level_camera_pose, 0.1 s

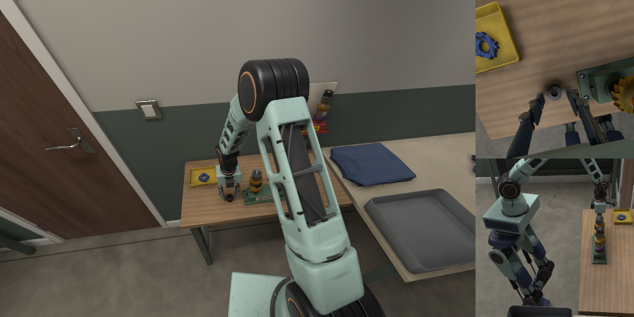R -38 709 448, 0 100 0, 99 0 15, 52. Base. Camera 750, 0 72 69, 100 0 0
R491677362500600500599500515052 B500500500

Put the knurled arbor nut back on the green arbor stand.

R491681362500600500599500515012
